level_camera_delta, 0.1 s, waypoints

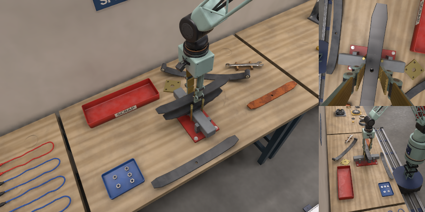R 82 767 648, 0 100 0, -47 0 88, 44. Base. Camera 960, -7 79 61, 100 9 0

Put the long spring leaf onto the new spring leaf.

R500502498500500500490 B500500500
